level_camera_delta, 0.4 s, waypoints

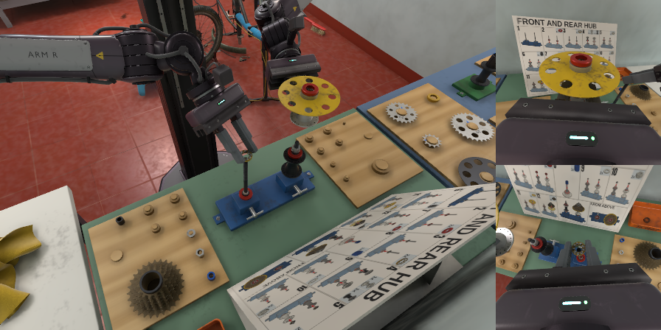R -4 439 366, 51 72 -47, -68 0 -74, 26. L 123 412 469, 24 21 -95, -97 0 -25, 24. Base. Camera 653, 0 80 61, 100 0 0

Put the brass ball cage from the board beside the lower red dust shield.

R500508500500500500476 L500500500501501500477 B500500500
